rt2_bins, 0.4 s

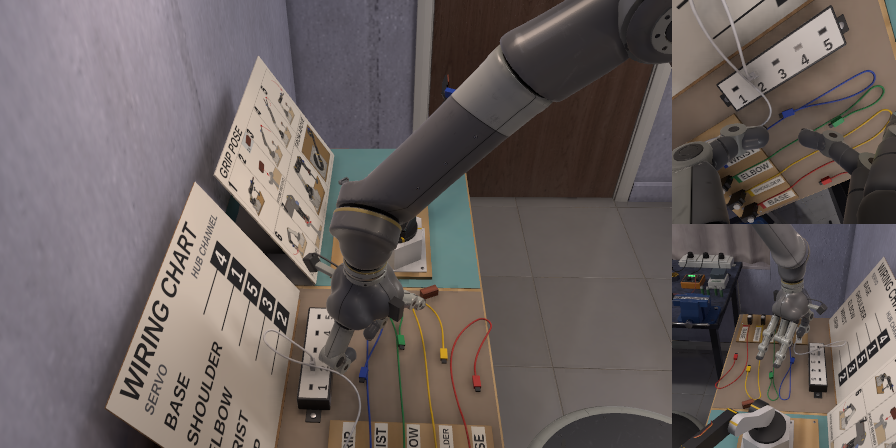R 580 278 86, 7 0 -100, -23 -97 -2, 32, tips 0 -29 158, 30 124 158, 0 27 160, -30 124 157. Camera 321 830 888, 34 -66 -66, -91 -42 -5

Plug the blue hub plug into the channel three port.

0 118 123 116 106 114 179 201 128 128 128 128 128 128 128 128 128 128 128 128
